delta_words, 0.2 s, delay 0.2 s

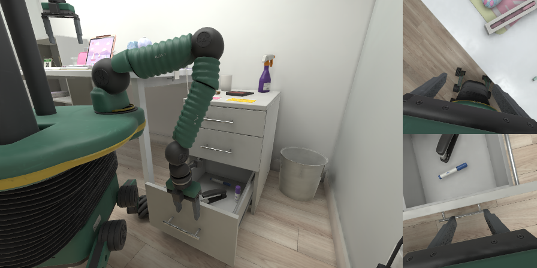R -51 492 519, 8 99 15, 88 0 -48, 66. L -626 -123 932, 0 100 0, 99 0 12, 110. Base. Camera 747, 0 34 94, 100 0 0

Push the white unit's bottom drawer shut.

R right 8 away 16 tipaway 3 tipright 1 L right 0 tipaway 0 B500500500
